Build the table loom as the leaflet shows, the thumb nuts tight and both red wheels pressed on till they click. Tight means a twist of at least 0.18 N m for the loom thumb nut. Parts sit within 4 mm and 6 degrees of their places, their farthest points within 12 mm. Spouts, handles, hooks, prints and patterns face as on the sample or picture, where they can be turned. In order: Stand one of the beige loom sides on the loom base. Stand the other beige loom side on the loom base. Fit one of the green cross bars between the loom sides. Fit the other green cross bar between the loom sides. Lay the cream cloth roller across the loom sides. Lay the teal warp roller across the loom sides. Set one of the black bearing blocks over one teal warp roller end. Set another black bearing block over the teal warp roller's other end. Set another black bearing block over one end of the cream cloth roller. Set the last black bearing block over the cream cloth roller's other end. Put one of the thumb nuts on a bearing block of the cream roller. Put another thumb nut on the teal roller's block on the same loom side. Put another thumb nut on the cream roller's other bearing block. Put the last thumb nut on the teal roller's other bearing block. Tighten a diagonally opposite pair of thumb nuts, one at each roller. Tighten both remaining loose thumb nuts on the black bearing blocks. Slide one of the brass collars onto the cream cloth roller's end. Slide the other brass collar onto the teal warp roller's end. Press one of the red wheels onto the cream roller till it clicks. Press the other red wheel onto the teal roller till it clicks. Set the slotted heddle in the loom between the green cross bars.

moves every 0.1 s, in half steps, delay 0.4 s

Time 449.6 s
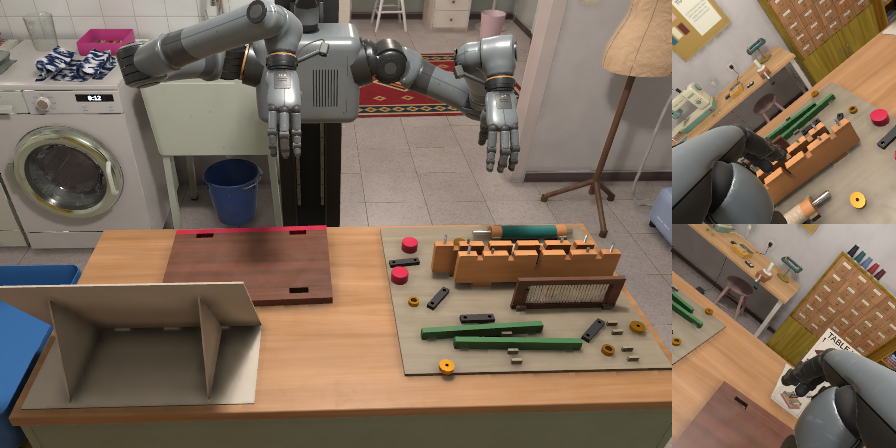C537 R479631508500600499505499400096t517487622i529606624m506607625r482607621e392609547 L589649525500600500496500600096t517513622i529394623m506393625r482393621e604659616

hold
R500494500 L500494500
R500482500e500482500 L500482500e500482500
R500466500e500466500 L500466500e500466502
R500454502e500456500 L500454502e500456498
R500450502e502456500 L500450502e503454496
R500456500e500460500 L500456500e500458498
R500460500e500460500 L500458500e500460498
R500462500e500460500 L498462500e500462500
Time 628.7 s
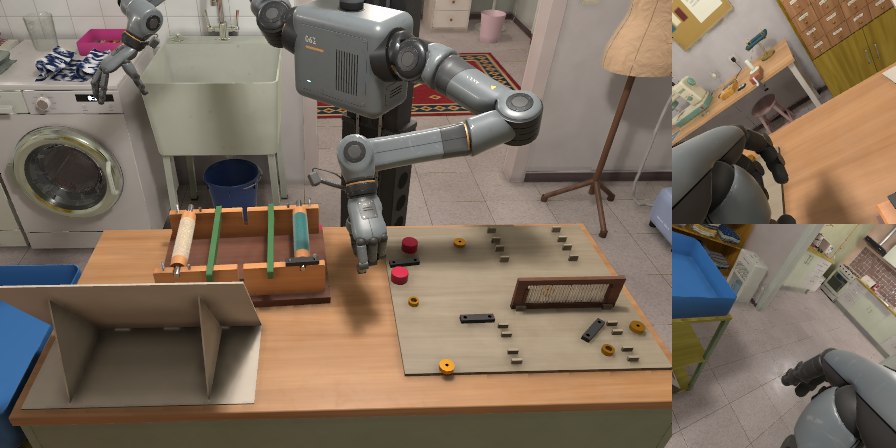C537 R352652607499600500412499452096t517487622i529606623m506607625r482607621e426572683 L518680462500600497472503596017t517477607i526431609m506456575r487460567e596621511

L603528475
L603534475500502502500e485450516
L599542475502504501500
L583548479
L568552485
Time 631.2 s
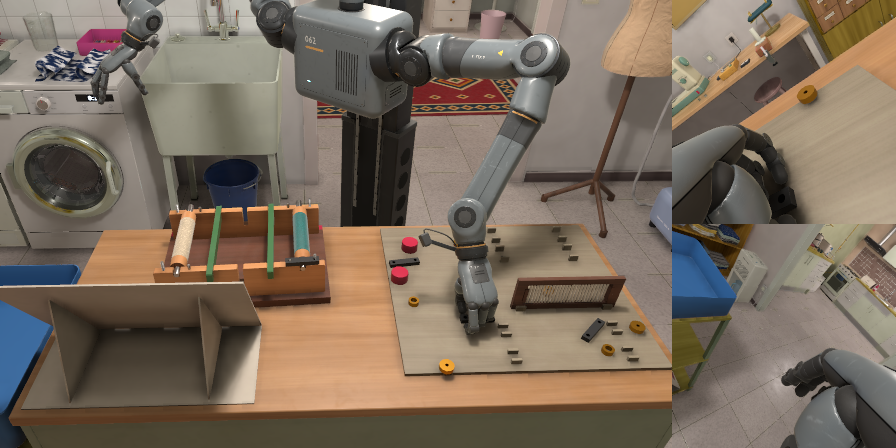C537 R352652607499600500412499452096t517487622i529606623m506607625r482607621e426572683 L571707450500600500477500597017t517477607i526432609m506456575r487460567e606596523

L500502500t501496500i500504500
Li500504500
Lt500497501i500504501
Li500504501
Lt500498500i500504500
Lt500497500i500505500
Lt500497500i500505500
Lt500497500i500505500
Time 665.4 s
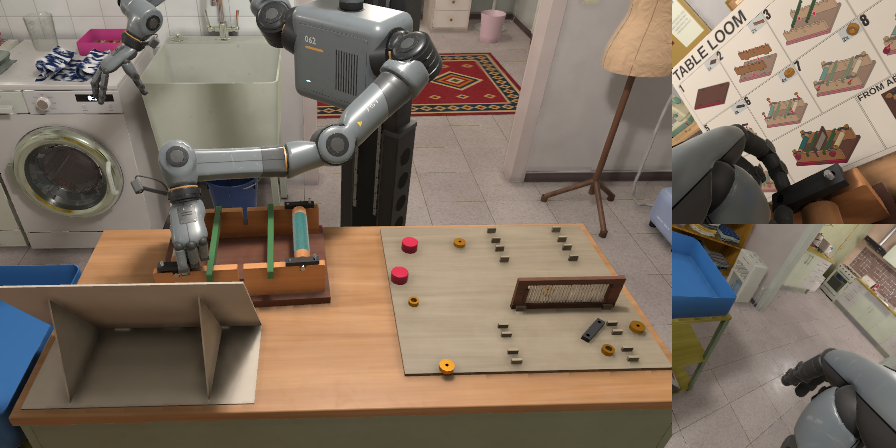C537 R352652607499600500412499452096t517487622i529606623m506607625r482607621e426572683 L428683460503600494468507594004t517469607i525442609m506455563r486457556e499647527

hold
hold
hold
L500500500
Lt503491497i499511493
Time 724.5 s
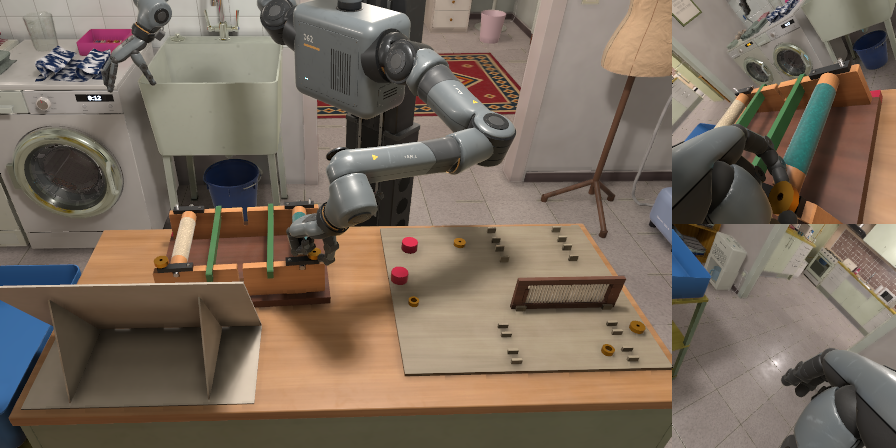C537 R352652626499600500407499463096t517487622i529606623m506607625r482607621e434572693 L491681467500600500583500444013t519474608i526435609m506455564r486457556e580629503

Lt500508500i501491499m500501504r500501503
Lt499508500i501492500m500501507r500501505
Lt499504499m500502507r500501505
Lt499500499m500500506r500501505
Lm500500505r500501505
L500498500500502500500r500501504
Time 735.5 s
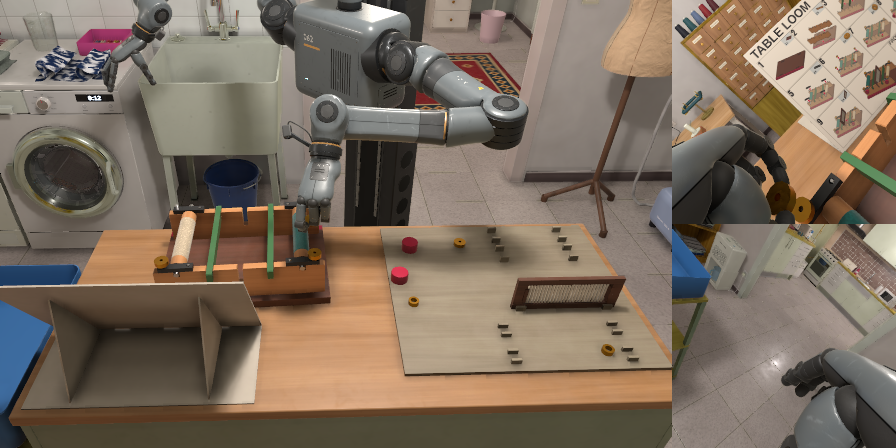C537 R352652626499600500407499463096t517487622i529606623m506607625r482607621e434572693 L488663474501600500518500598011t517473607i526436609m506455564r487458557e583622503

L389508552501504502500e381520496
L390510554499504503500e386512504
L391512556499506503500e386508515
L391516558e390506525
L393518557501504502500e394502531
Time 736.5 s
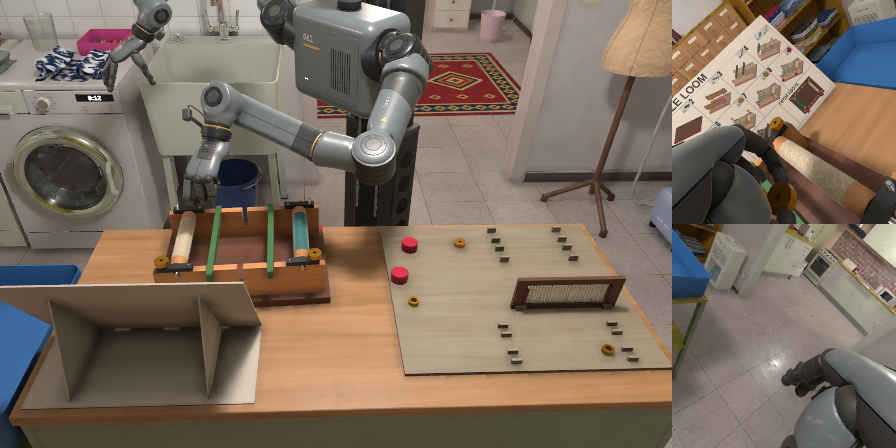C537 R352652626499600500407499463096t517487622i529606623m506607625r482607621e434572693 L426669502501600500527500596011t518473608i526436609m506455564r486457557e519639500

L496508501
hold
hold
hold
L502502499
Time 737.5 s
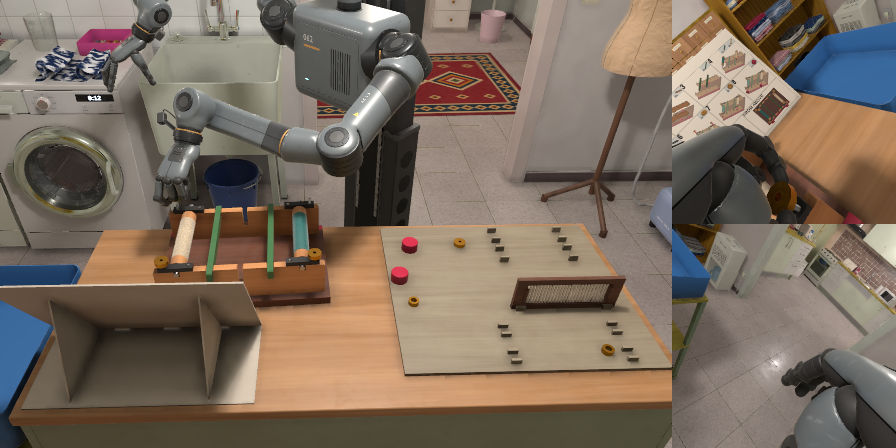C537 R352652626499600500407499463096t517487622i529606623m506607625r482607621e434572693 L410677511500600500529500596011t518473608i526436609m506455564r486457557e504640509

L500506500
L502506499
L502508499
L500508500
L500510500
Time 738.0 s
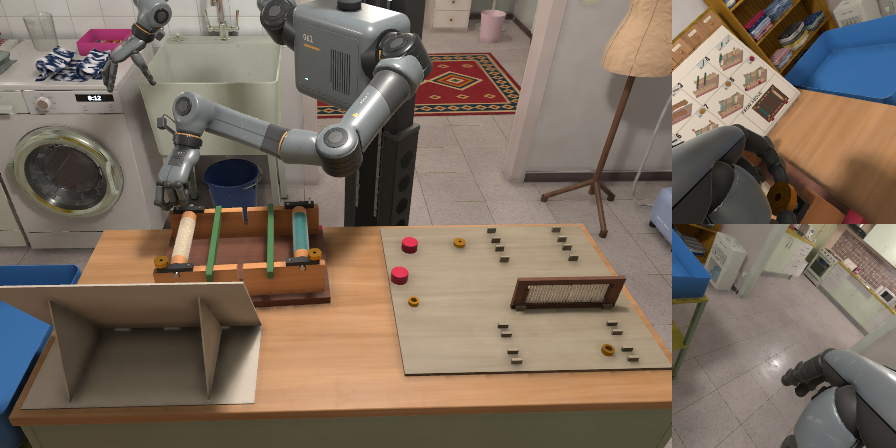C537 R352652626499600500407499463096t517487622i529606623m506607625r482607621e434572693 L410679511502600499529500596011t518473608i526436609m506455564r486457557e504640509

L502510499
hold
hold
L502498499501520502500
L502494499501544504500
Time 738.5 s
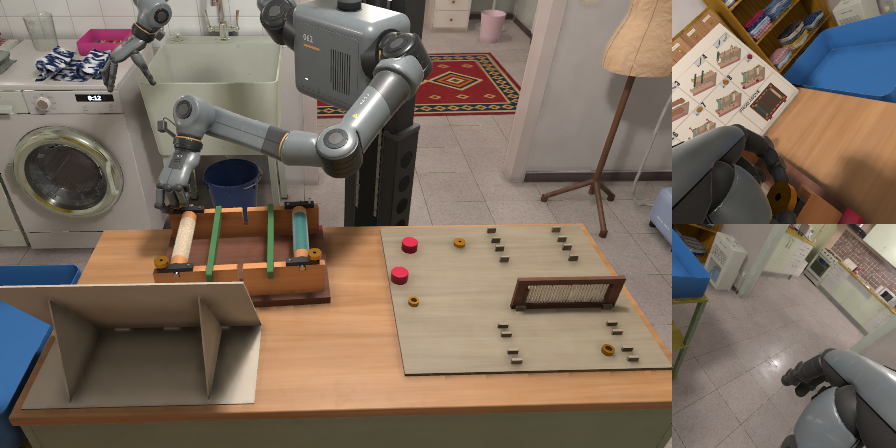C537 R352652626499600500407499463096t517487622i529606623m506607625r482607621e434572693 L410681511502600499529500596011t518473608i526436609m506455564r486457557e504641509

L499492498503574503500e560482456
L499494496503600501500e571470450
L497492497501612502500
L496492500501614502500
L496494500501604502500e529456474
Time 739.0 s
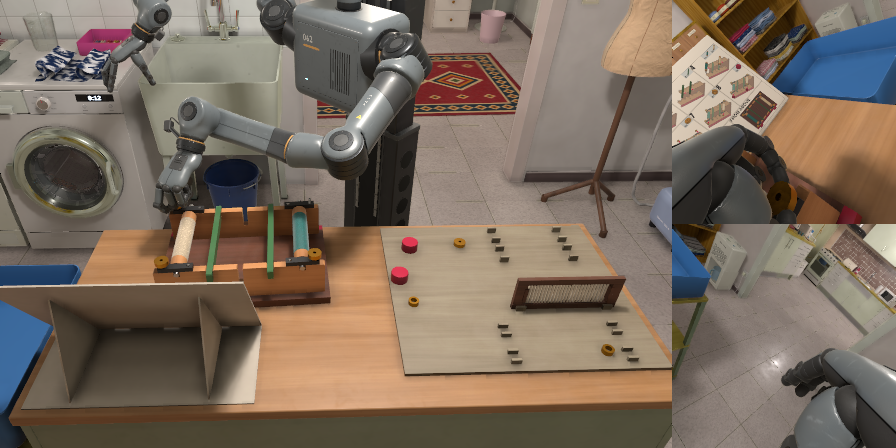C537 R352652626500600500407499463096t517487622i529606623m506607625r482607621e434572693 L410681511501600499544501590011t518473608i526436609m506455564r486457557e508641507

L497496499501594502500e507446480
L498494501501572502500
L498494501501536502500
L498494501501510502500
hold
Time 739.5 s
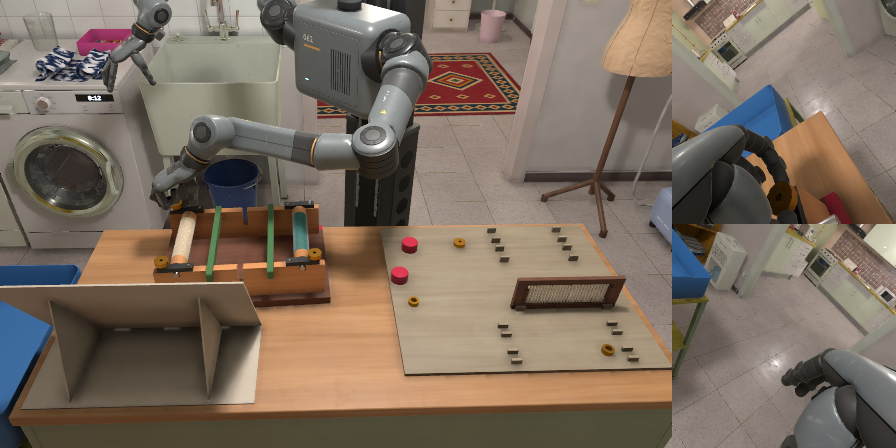C537 R352652626499600500407499463096t517487622i529606623m506607625r482607621e434572693 L410681511501600500599499513011t518473608i526436609m506455564r486457557e522632496

hold
L501500502
hold
L500498500
hold
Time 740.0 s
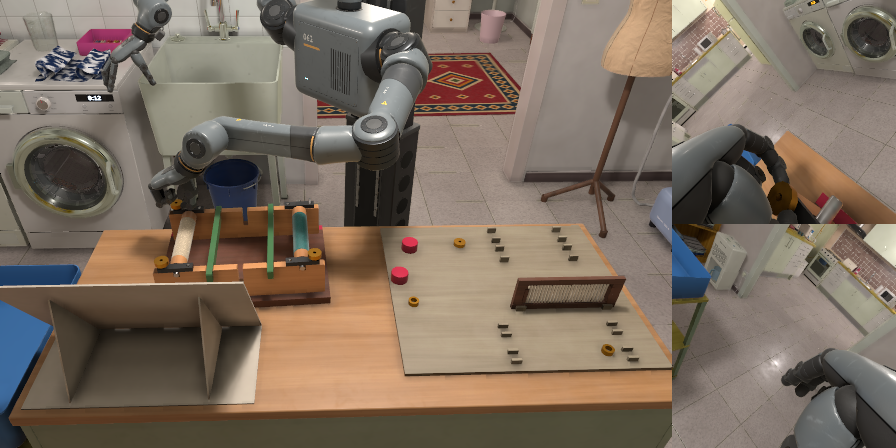C537 R352652626499600500407499463096t517487622i529606623m506607625r482607621e434572693 L409681511500600500598500480011t518473608i525436609m506455564r486457557e522627495

Lt500495499i499507497
L500496500t500499500i500502500
L499494498t500501500i500499500
Lt500501500i500498500
Lt500502499i500498499
Lt500502499i500498499
Lt500507499i501493500m500501503r500501502
Lt500508501i501492500m500501507r500501505
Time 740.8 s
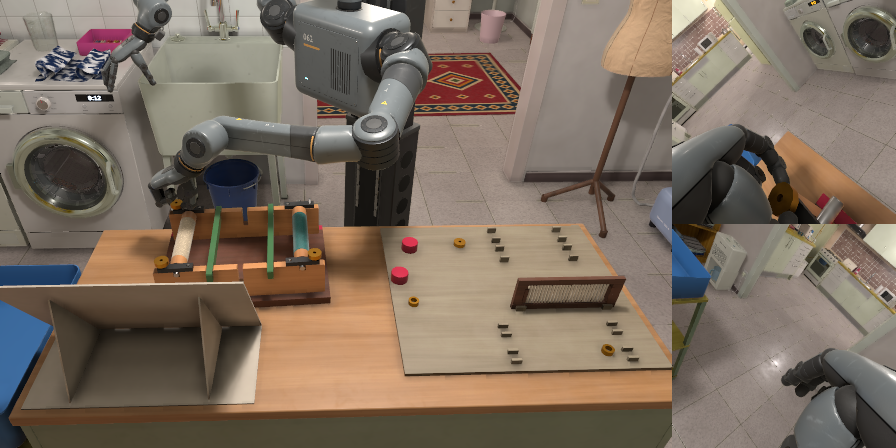C537 R352652626499600500407499463096t517487622i529606623m506607625r482607621e434572693 L409681511500600500598500480013t518475609i526435610m506455564r486457557e522627495

Lt499505500m500502507r500501505
Lm500500507r500501505
Lm500500505r500501505
Lr500501504
L500498500r500501503
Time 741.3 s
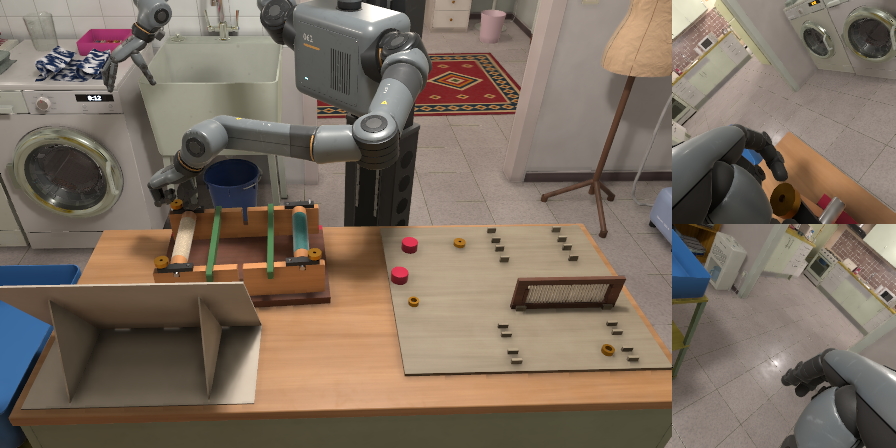C537 R352652626499600500407499463096t517487622i529606623m506607625r482607621e434572693 L409681511499600500598501480024t518482608i526427609m506456568r487458560e522627495

L500496500
L501488502
L501468502m500500501
L500452500
L503452501
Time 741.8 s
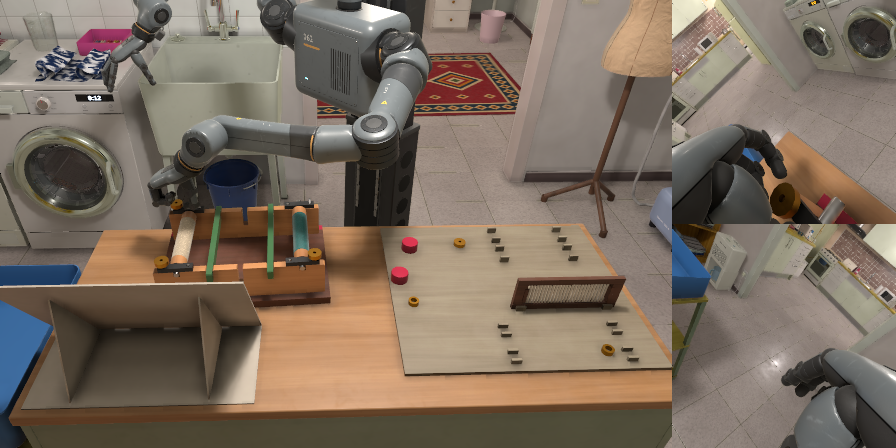C537 R352652626499600500407499463096t517487622i529606623m506607625r482607621e434572693 L409680511500600500598500480025t517483608i527425609m506457574r487459566e522627495

L503464501
L502482499
hold
hold
B500500502
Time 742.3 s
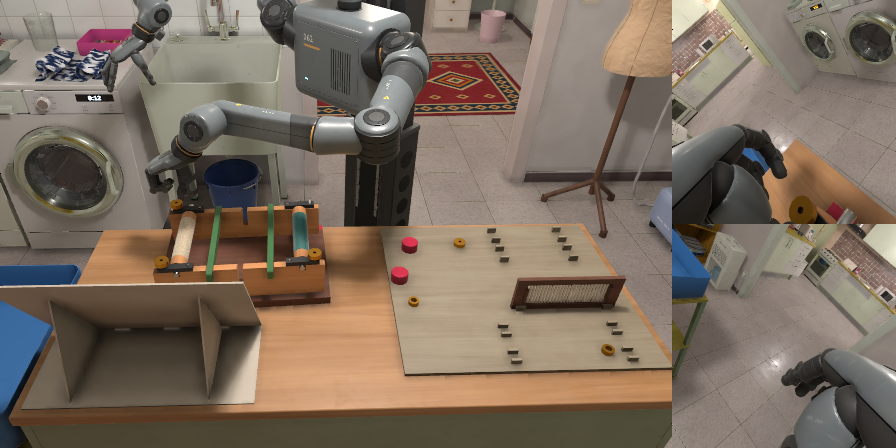C537 R352652626499600500407499463096t517487622i529606623m506607625r482607621e434572693 L409671511499600500598501480025t517483608i527425609m506457575r487460566e522623494

B500500509
B500500523
B500500538
R502498493 L502500495 B500500551
L505500494 B500500560
L503500497500500500500 B500500567
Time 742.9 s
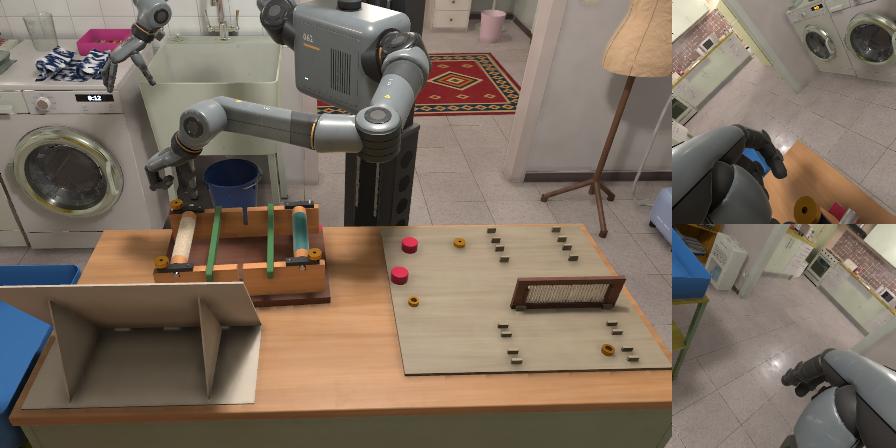C537 R352652625499600500407499462096t517487622i529606623m506607625r482607621e434572693 L410670510500600500598500480025t517483608i527425609m506457575r487460566e523623494

B500500572
R500500500 B500500573
B500500572
L502500500 B500500568
B500500562
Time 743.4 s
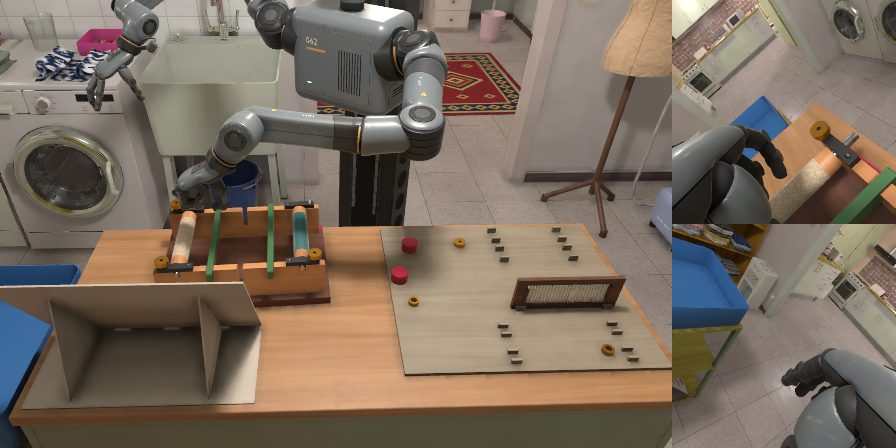C537 R354652592499600500417499445096t517487622i529606623m506607625r482607621e420572675 L433670491500600500600500500025t517483608i527425609m506457575r487460566e547622497

B500500552
B500500541
R497500504 L495498503 B500500527
R497500504 B500500513
R497500505 L496500501
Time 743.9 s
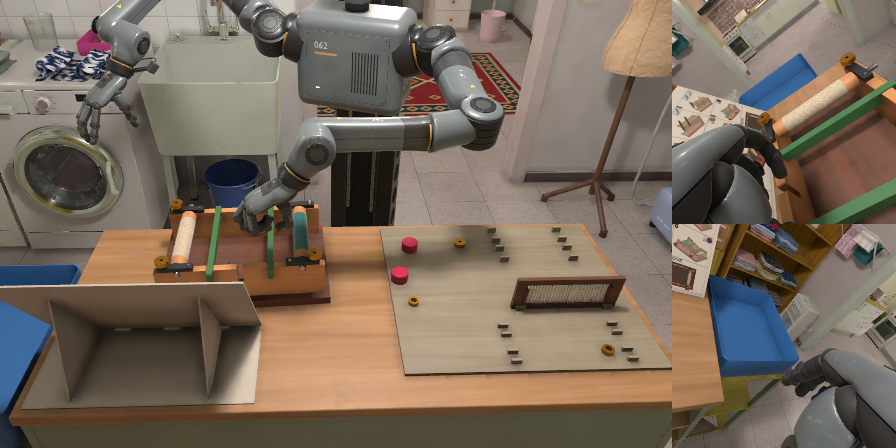C537 R366652549500600500434499425096t517487622i529606623m506607625r482607621e408572647 L470670473500600500596500526025t517483608i527425609m506457575r487460566e577622509

hold
hold
hold
hold
L517482507500508500500
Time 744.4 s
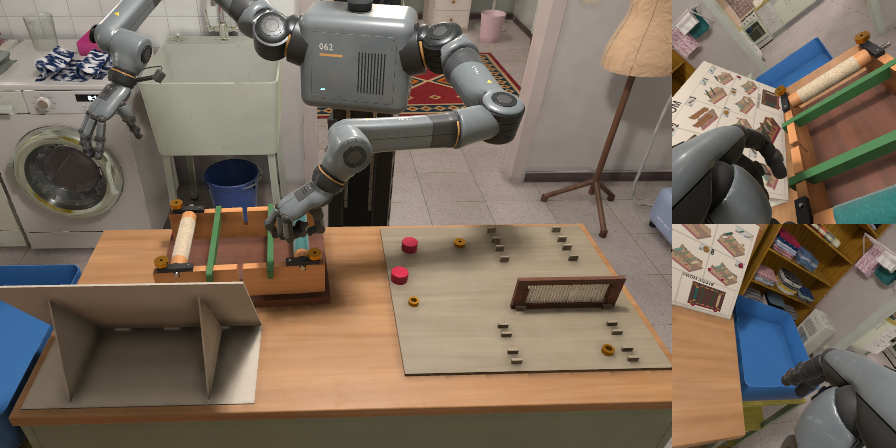C537 R373652536500600500441499419096t517487622i529606623m506607625r482607621e406572637 L482670469500600500594500535025t517483608i527425609m506457575r487460566e586623515

L536468515500520500500
L560474526500534500500
L580488537500546500500
L592500539502552500500
L594508539502552500500
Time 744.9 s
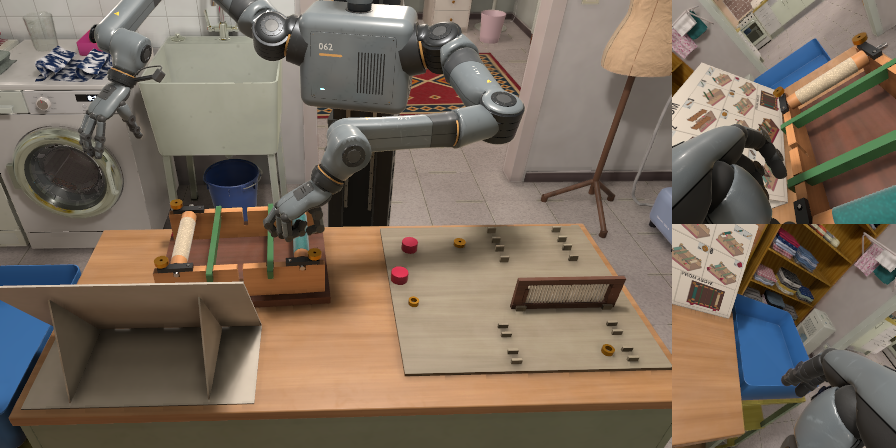C537 R372652537500600500441499419096t517487622i529606623m506607625r482607621e406572637 L483668470500600499595500532025t517483608i527425609m506457575r487460566e587622515

L592516541502552498500
L592520541500554498500
L594522541500554498500
L594526541502554498500e537494528
L594530539502554498500
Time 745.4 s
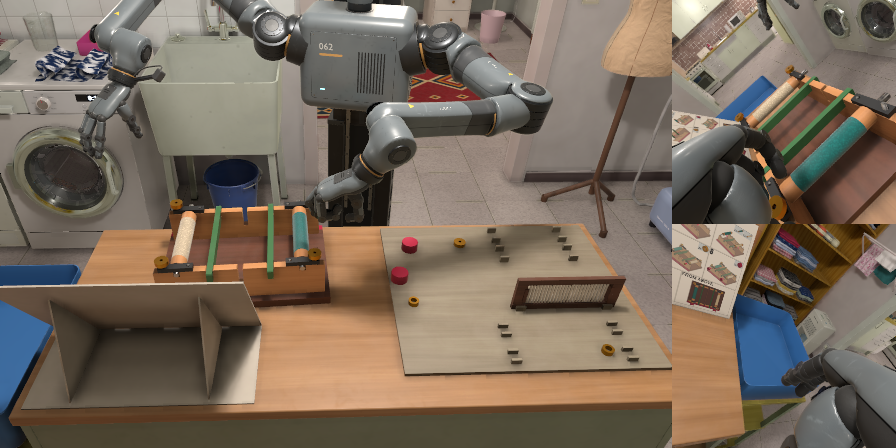C537 R372652537500600499441499419096t517487622i529606623m506607625r482607621e406572637 L502665478499600499600501497025t517483608i527425609m506457575r487460566e604620522

L594530539502554498500
L594534541502554498500
L594538541500552498500
L594540539500552498500
L594542539502554498500
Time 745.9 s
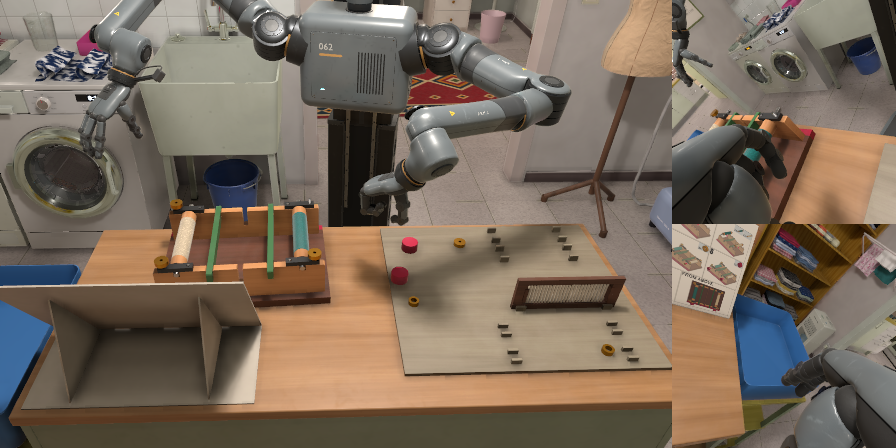C537 R372652537500600499441499419096t517487622i529606623m506607625r482607621e406572637 L530672490499600499583500445025t517483608i527425609m506457575r487460566e616619531

L594548541502554498500e523490527
L592554539500552498500
L586560538500548498500
L575562534500542498500
L551554522500528498500
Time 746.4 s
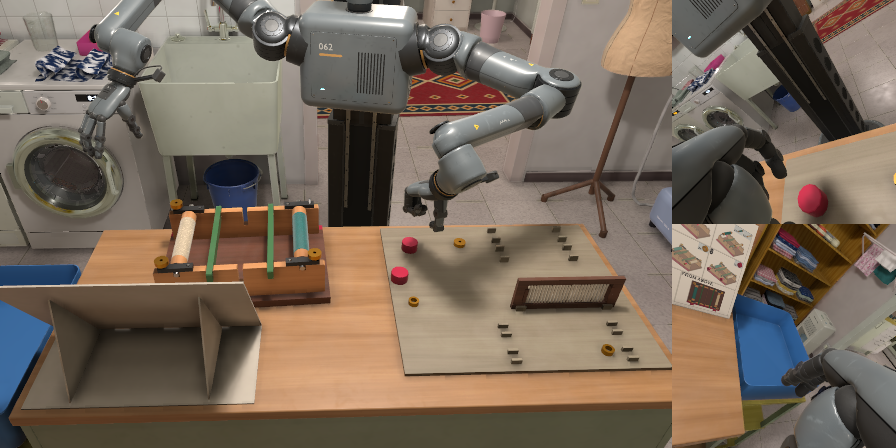C537 R372652537500600499441499419096t517487622i529606623m506607625r482607621e406572637 L555682502499600500546500411025t517483608i527425609m506457575r487460566e624619539

L526542511500514498500
L509524504500506498500
hold
hold
hold
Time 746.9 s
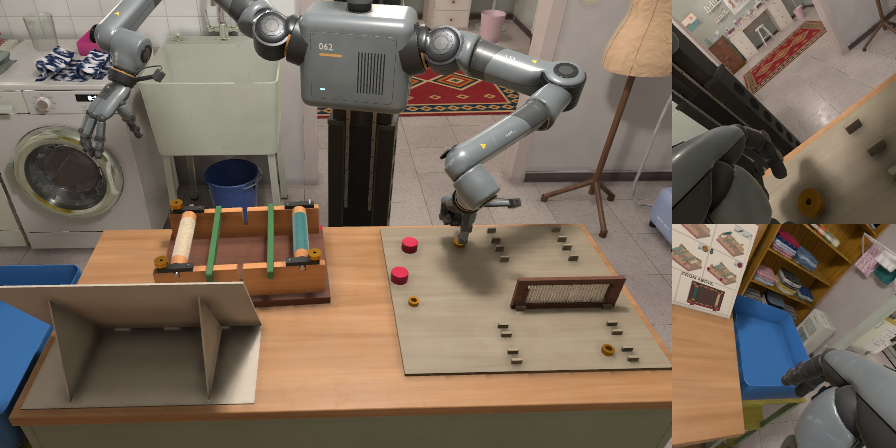C537 R372652537500600499441499419096t517487622i529606623m506607625r482607621e406572637 L576697511499600500507501400025t517483608i527425609m506457575r487460566e629618546

L497512504
L495526505498500498500
L497530505
L500526502
L500518500
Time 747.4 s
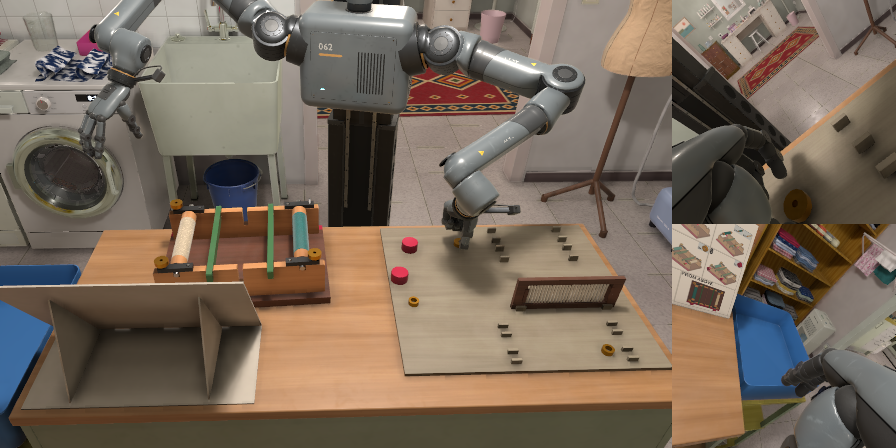C537 R372652537500600499441499419096t517487622i529606623m506607625r482607621e406572637 L577700511500600501504501400025t517483608i527425609m506457575r487460566e629619546

L500512500
hold
hold
hold
Lt500495500i499505500
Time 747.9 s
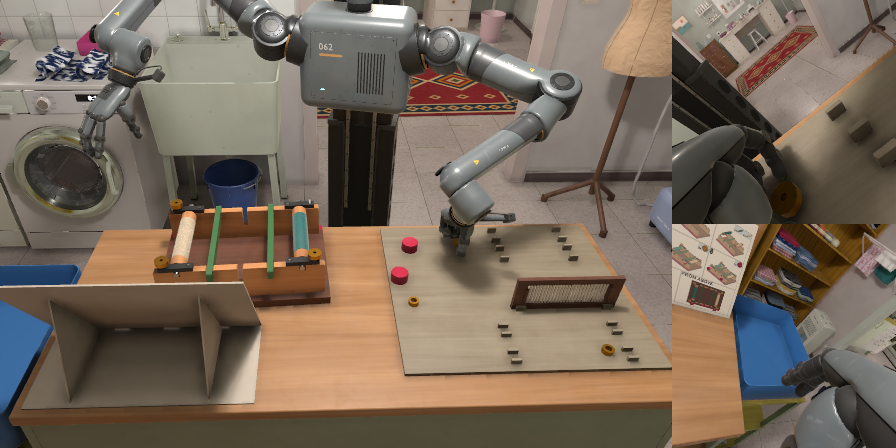C537 R372652537500600499441499419096t517487622i529606623m506607625r482607621e406572637 L577707512501600500504500400025t517483608i527425609m506457575r487460566e628623545

hold
hold
Lt500497500i499504500
Li500504500
Lt500498500i500504500
Lt500497500i500504500
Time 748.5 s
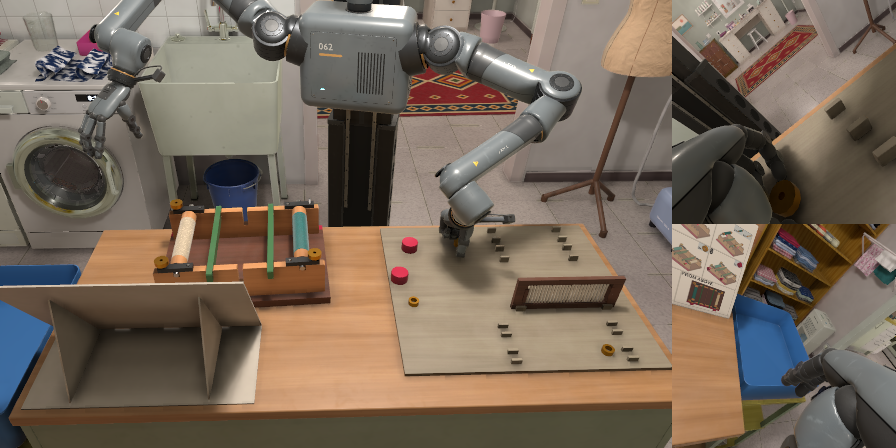C537 R372652537500600499441499419096t517487622i529606623m506607625r482607621e406572637 L577707512501600500504500400020t517480608i526429609m506457575r487460566e627624545

Lt500497500i500504500
Lt500496500i500504500
Lt500499499i500501499
Lt501496498i500504498m500500497r500500498
Lt501492497i499507496r500500497
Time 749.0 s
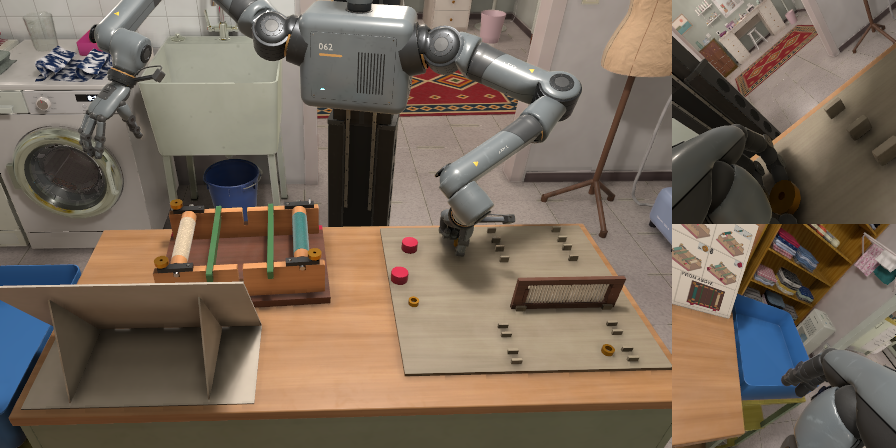C537 R372652537500600499441499419096t517487622i529606623m506607625r482607621e406572637 L577707512501600500504500400014t517476607i526434608m506457575r487460566e627624545

Lm500500497
Lt501492498i499509497m500500497r500500497
Lm500500497r500500497
Lm500500497
Lm500500497r500500497
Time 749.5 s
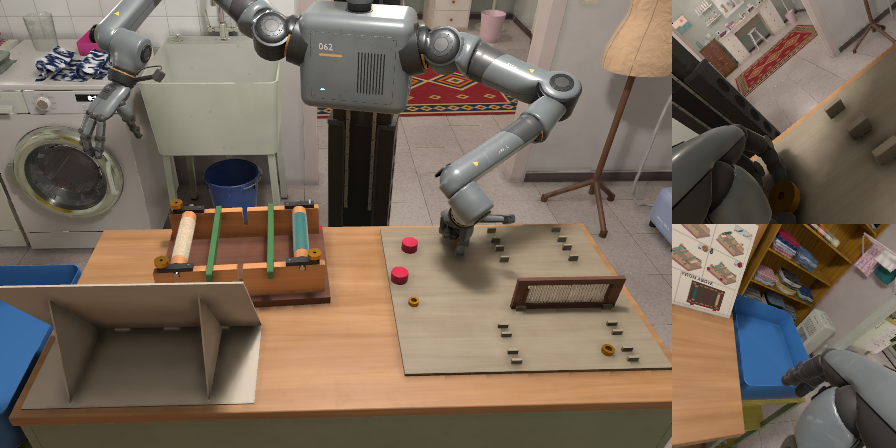C537 R372652537500600499441499419096t517487622i529606623m506607625r482607621e406572637 L577707512501600500504500400011t517474607i526436608m506457573r487460565e627624545

L498490500500498500500
L492468500500496500500i499509496m500500497r500499497
L469448502500488500500
L438436506500476500500t502492497m500500497r500499498
L413436507502466500500e489486482
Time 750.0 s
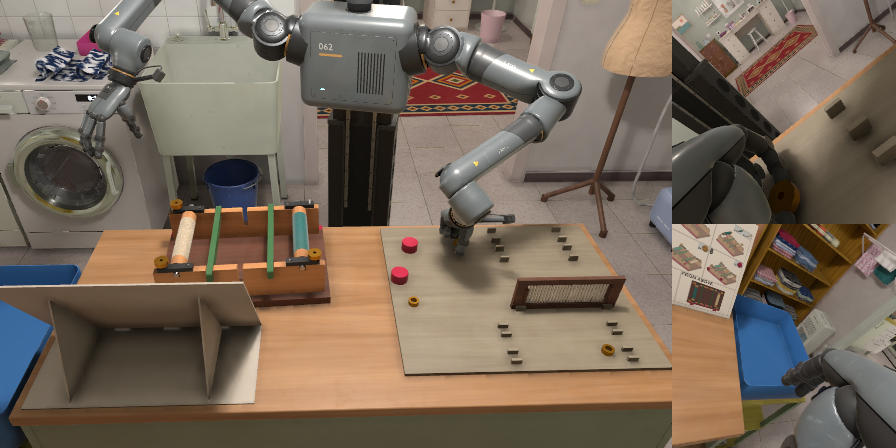C537 R372652537500600499441499419096t517487622i529606623m506607625r482607621e406572637 L577707512501600500504500400010t517473607i525436609m506456569r487460561e627624545

L397442506502460500500
L390450508500458500500m500499499r500499499
L388456508500456500500
L386460508502456500500
L384462509502454502500
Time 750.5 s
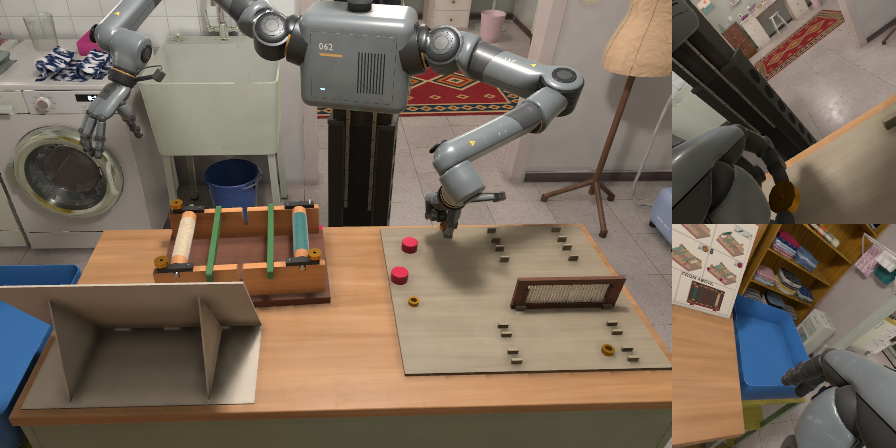C537 R372652537500600499441499419096t517487622i529606623m506607625r482607621e406572637 L564694513501600500522500402010t517473607i525436609m506456565r487459557e627620544

L382466509500454502500e466512467
L382470509500454502500e459510463
L380474508500452500500
L380476508500452500500
L384482509500454502500
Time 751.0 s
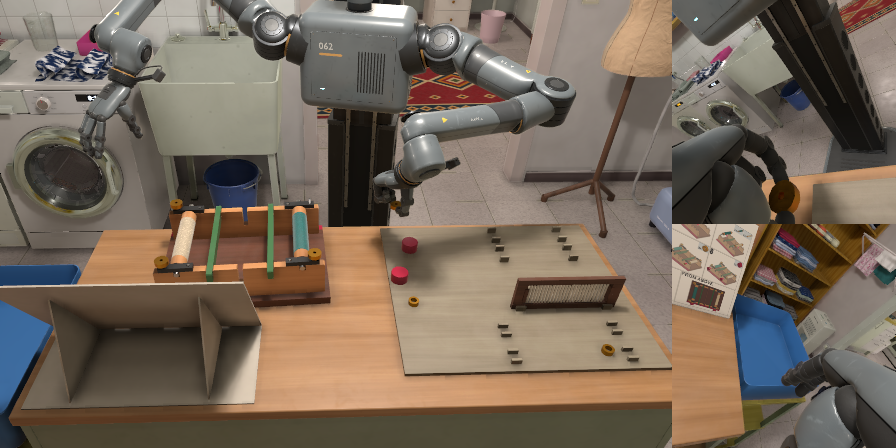C537 R372652537500600499441499419096t517487622i529606623m506607625r482607621e406572637 L533681515502600501559500419011t517473607i525436609m506456564r486458556e620623535

L388490508498456502500
L409498506498464502500
L438508504498476502500
L467512503500486502500
L487508502
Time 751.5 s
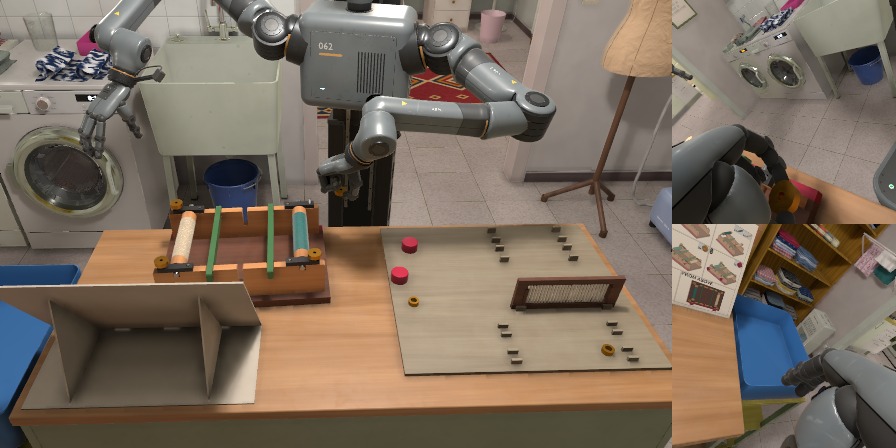C537 R372652537500600499441499419096t517487622i529606623m506607625r482607621e406572637 L501675517502600502588499453011t517473607i525436609m506456564r486458556e605627525

hold
L502500498498500502500
hold
L500500500
L500504500
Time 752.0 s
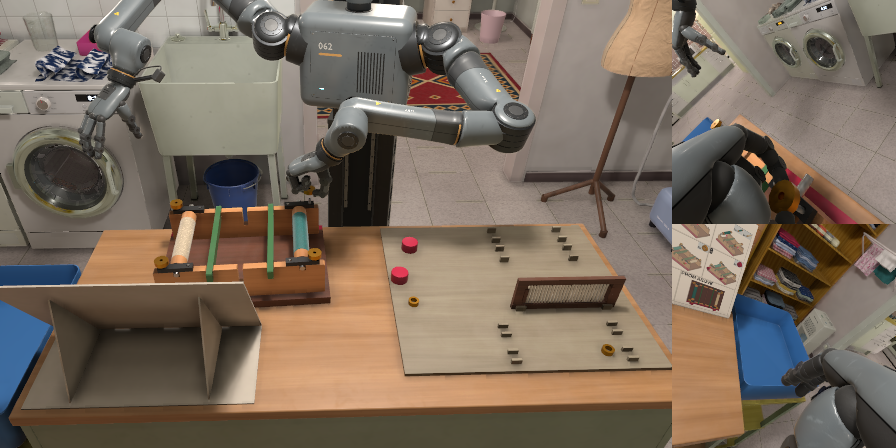C537 R372652537500600499441499419096t517487622i529606623m506607625r482607621e406572637 L486676518502600502596499471011t517473607i525436609m506456564r486458556e596631520

L500508500502500500500
L500510500
L500510498502502500500
L500510498
L500506500502500500500
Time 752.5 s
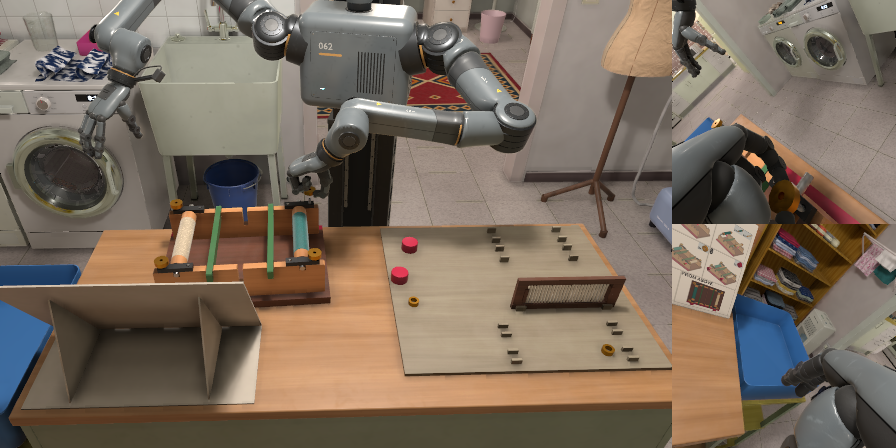C537 R372652537500600499441499419096t517487622i529606623m506607625r482607621e406572637 L486676518501600501596500471011t517473607i525436609m506456564r486458556e596631521

L500506502
L500506502
L500508500
L500508500
L502508500
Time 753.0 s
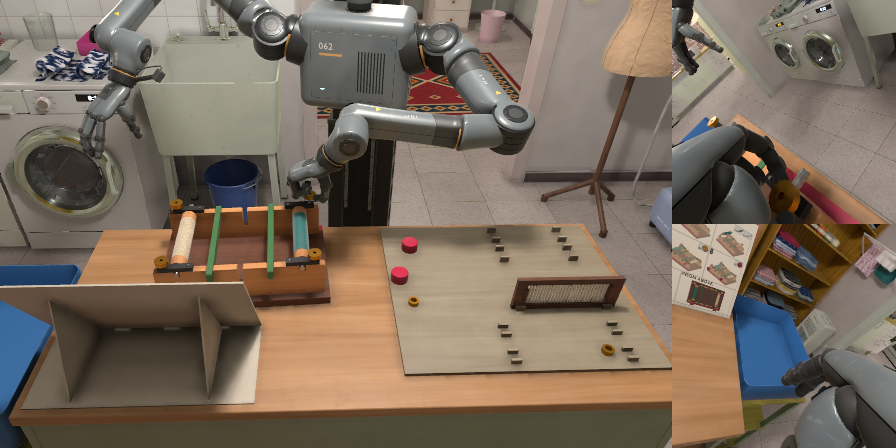C537 R372652537500600499441499419096t517487622i529606623m506607625r482607621e406572637 L486679518501600503596500471011t517473607i525436609m506456564r486458556e596632521

L502508500
L500506500
hold
hold
L500496502496520501500
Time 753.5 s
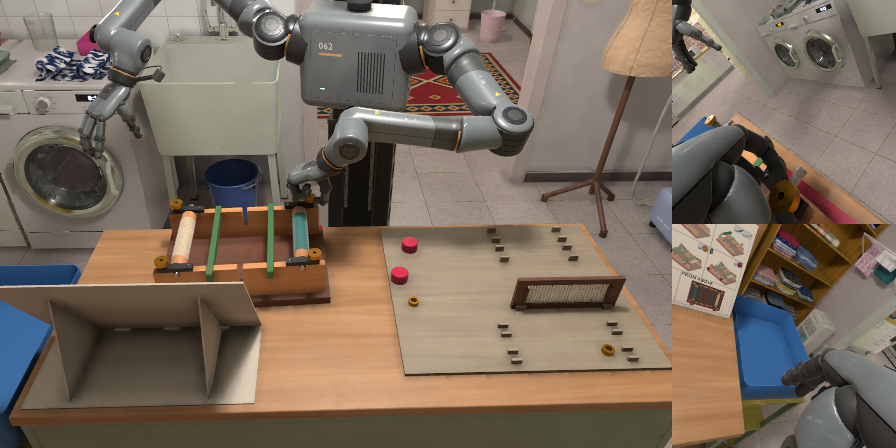C537 R372652537500600499441499419096t517487622i529606623m506607625r482607621e406572637 L486681518500600503596501471011t517473607i525436609m506456564r486458556e596633522

L499490506494544501500
L499492506496574499500
L497494505498600500500
L497494505500612500500
L499494504500614500500
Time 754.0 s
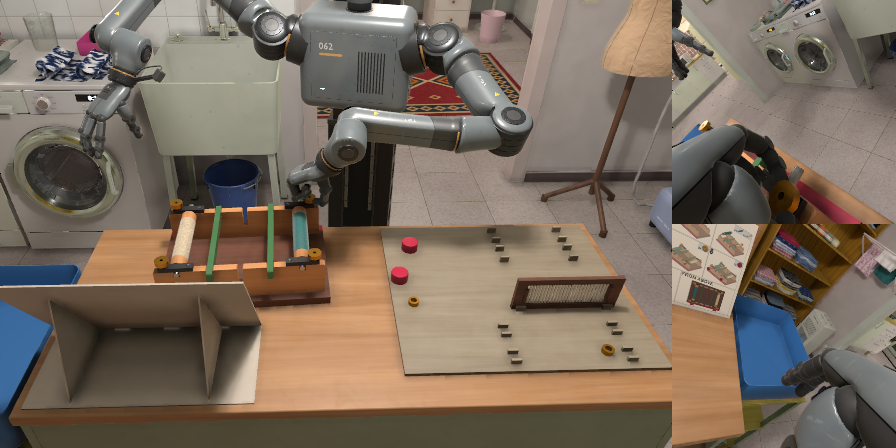C537 R372652537500600499441499419096t517487622i529606623m506607625r482607621e406572637 L486681518500600501592500461011t517473608i526436609m506456564r486458556e595633521

L501496504500614500500
L503498505500606500500e408482492
L504498503500568498500
L502498500
hold
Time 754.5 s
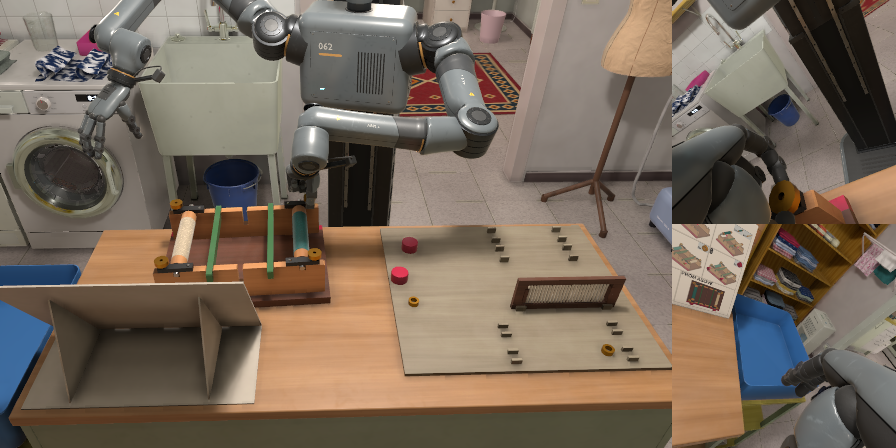C537 R372652537500600500441499419096t517487622i529606623m506607625r482607621e406572637 L485681519500600500520500402011t517473608i525436609m506456564r486458556e574631515

hold
Lt502494498i499508496
Lt501498499i500503499
Lt500501500i500499500
L502496500t500501500
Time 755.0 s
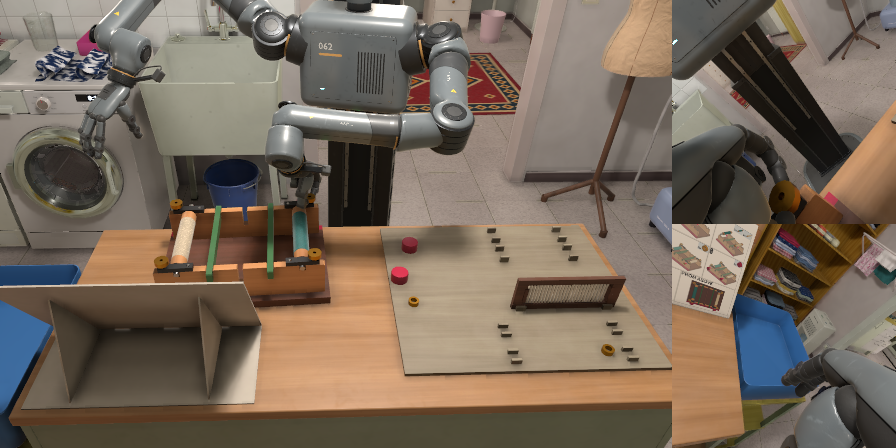C537 R372652537500600500441499419096t517487622i529606623m506607625r482607621e406572637 L486681520501600500479500402011t517473608i525436609m506456564r486458556e561628514

Lt500502500i500498500
Lt500503499i500498499
Lt500506500i500494499m500500502r500501502
Lt501508500i501492499m500501506r500501505
Lt501505500i501493500m500501507r500500506
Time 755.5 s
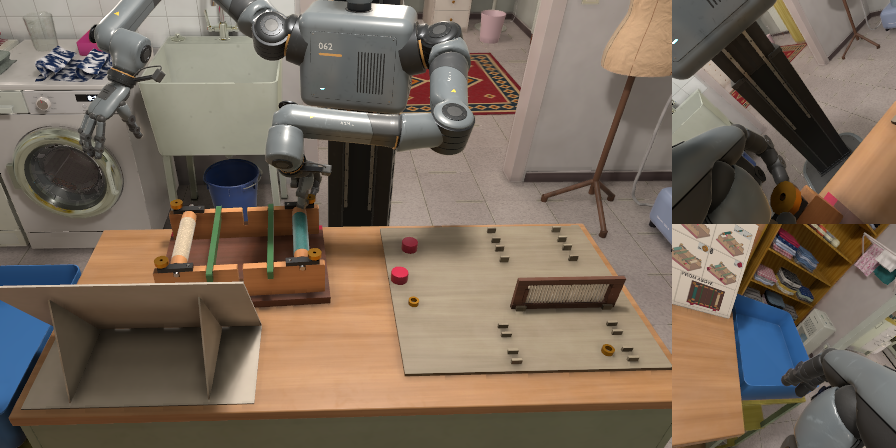C537 R372652537500600499441499419096t517487622i529606623m506607625r482607621e406572637 L486681520501600500480500402013t517474608i526434610m506456564r486458556e562628514

Lm500501507r500501505
Lm500500505r500501505
Lm500500504r500501504
L500498500
L500496500r500500502
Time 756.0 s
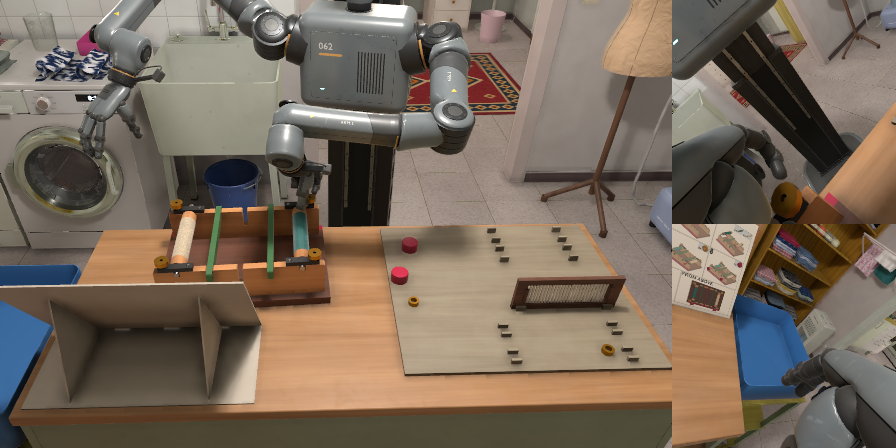C537 R372652537500600499441499419096t517487622i529606623m506607625r482607621e406572637 L486680520501600500480500402025t517482608i526426609m506457570r487458561e562628514

L500492500
L500480500
L500468500
L500466502e501476494
L500474502500502500500e499474494
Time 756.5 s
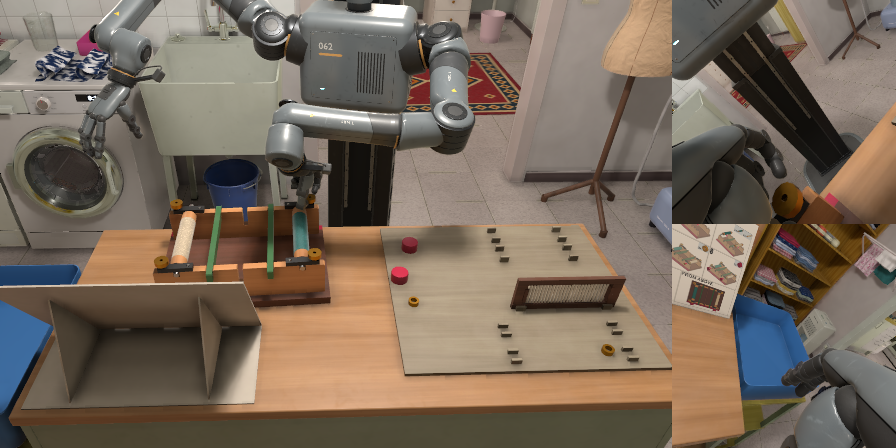C537 R372652537500600499441499419096t517487622i529606623m506607625r482607621e406572637 L486680520501600500480500402025t517482608i527425609m506457575r487459566e562628514

L500486500e501482496
hold
hold
hold
Lt500500501i500499502m500499501
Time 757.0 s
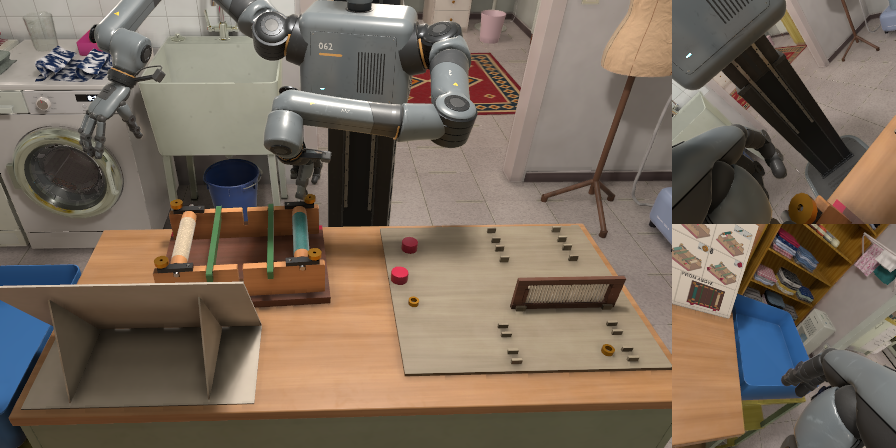C537 R372652537500600499441499419096t517487622i529606623m506607625r482607621e406572637 L486673520501600500479500402025t517482608i527425609m506457575r487460567e562624513

Lt500504507i500493510m500498512
Lt499515514i501481515m500489532
Lt500526513i502475512m500460546
Lt500525507i502480505m500440537
Lm500454519
Li500496500m500470503
